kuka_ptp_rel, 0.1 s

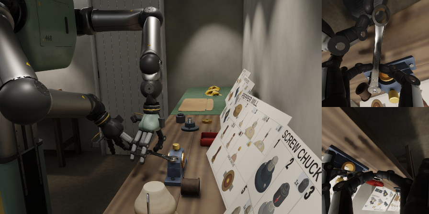R joints 45 32 -104 121 -2 -72 -36, 370 20 76, 52 28 -81, -75 61 -27, 4, tips 0 -12 129, 23 102 129, 0 10 131, -23 101 131. L joints 92 4 -128 92 -48 1 59, 460 -10 79, -2 -7 -100, 48 88 -7, 11, tips 0 16 129, 23 -78 145, 0 -12 132, -23 -78 145. Torso joints 916. Base. Camera 676 -868 435, -20 96 -21, 98 19 -4

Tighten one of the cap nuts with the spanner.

R: PTP_REL {A1 1.29, A2 0.57, A3 -2.00, A4 0.85, A5 1.38, A6 0.39, A7 -0.20}
R: GRIP(5.3)
L: PTP_REL {A1 -0.09, A2 -0.05, A3 0.14, A4 0.10, A5 -0.16, A6 -0.17, A7 0.55}
L: GRIP(0.0)
